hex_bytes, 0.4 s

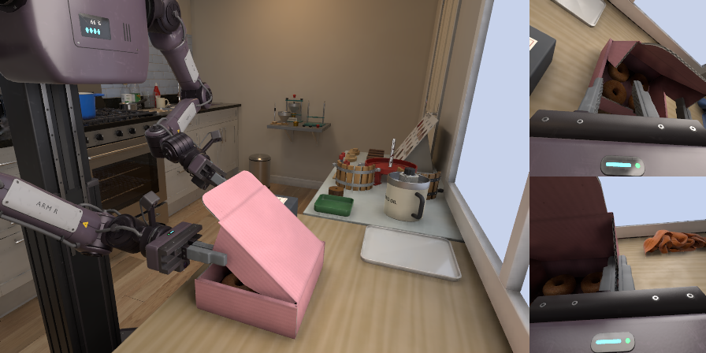R -70 305 488, 93 1 -36, -36 -1 -93, 2. L -64 272 720, 78 44 -45, -22 -49 -85, 42. Base. Camera 424, 1 30 95, 100 -2 0

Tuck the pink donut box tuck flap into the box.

8007FC801800800800FFF88789D6F37A562D4FD9F3800800800
